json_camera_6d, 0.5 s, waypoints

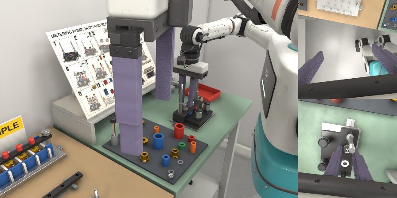R 143 12 995, -1 88 47, -80 -28 53, 27. L 2 20 354, 0 88 47, 31 -45 84, 128. Base. Camera 549, 0 -88 -47
{"right": {"position": [0.143, 0.012, 0.995], "rotation": [-0.599, 0.372, -0.710, -0.801, -0.284, 0.527], "gripper": 0.027}, "left": {"position": [0.002, 0.020, 0.354], "rotation": [-0.952, -0.146, 0.269, 0.306, -0.448, 0.840], "gripper": 0.128}, "base": [0.000, 0.000, 0.000]}

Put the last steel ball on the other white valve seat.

{"right": {"position": [0.141, -0.080, 0.935], "rotation": [-0.585, 0.375, -0.720, -0.811, -0.279, 0.514], "gripper": 0.027}, "left": {"position": [0.002, 0.020, 0.354], "rotation": [-0.952, -0.146, 0.269, 0.306, -0.447, 0.840], "gripper": 0.128}, "base": [0.000, 0.000, 0.000]}
